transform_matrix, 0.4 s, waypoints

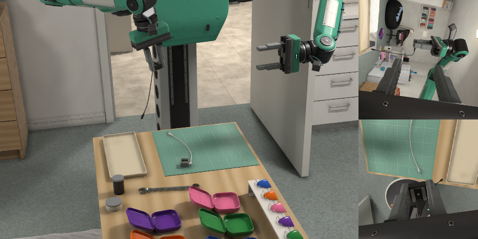R 650 -261 283, -1 18 -98, 15 -97 -18, 25. L 703 56 282, 0 -100 0, 0 0 100, 50. Camera 2251 -633 879, -87 24 -43, 28 96 -4
right matrix: 0.989 0.148 -0.010 0.650 0.148 -0.973 0.177 -0.261 0.017 -0.177 -0.984 0.283; gripper: 0.025
left matrix: 1.000 0.000 0.000 0.703 0.000 -0.004 -1.000 0.056 0.000 1.000 -0.004 0.282; gripper: 0.050

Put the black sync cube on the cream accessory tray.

right matrix: 0.973 0.229 -0.019 0.627 0.230 -0.965 0.128 -0.347 0.012 -0.129 -0.992 0.263; gripper: 0.000
left matrix: 1.000 0.000 0.000 0.703 0.000 -0.004 -1.000 0.055 0.000 1.000 -0.004 0.282
